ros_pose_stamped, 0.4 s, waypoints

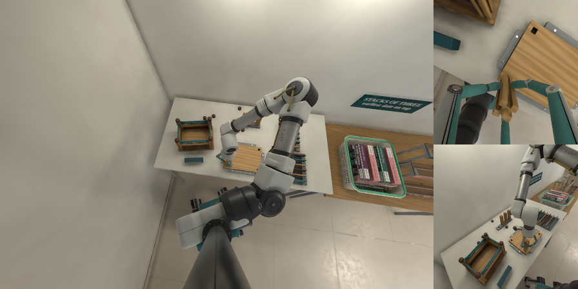R 301 -189 113, -1 0 -100, -47 -88 1, 24, tips 0 -17 198, 17 9 199, -17 9 199. Base. Camera 33 -28 1135, 36 -13 -92, -34 -94 0
pose: {position: {x: 0.3006, y: -0.1891, z: 0.1125}, orientation: {x: 0.970, y: -0.244, z: -0.003, w: 0.002}}
gripper: {position: 0.0244}
thumb: {thumb_x: 0.0000, thumb_y: -0.0170, thumb_z: 0.1980}
index: {index_x: 0.0172, index_y: 0.0088, index_z: 0.1988}
middle: {middle_x: -0.0174, middle_y: 0.0088, middle_z: 0.1990}
base: {forward: 0.0000, left: 0.0000, turn_left: 0.000}

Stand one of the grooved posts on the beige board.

pose: {position: {x: 0.3007, y: -0.1899, z: 0.1074}, orientation: {x: 0.971, y: -0.239, z: -0.009, w: 0.001}}
gripper: {position: 0.0092}
thumb: {thumb_x: 0.0000, thumb_y: -0.0144, thumb_z: 0.1973}
index: {index_x: 0.0073, index_y: 0.0068, index_z: 0.1969}
middle: {middle_x: -0.0074, middle_y: 0.0058, middle_z: 0.1960}
base: {forward: 0.0000, left: -0.0001, turn_left: 0.000}
